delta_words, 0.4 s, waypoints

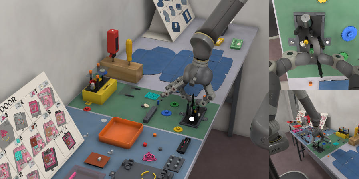R 247 937 1508, -6 100 2, -90 -7 43, 14, tips 0 -20 158, 30 121 160, 0 17 160, -30 124 157. Base. Camera 1002, 1 50 86, 100 -1 0

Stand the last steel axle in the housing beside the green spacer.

R left 81 up 23 near 19 tipright 1 open 1t500500499i500505496m500500500r500500499 B499500500
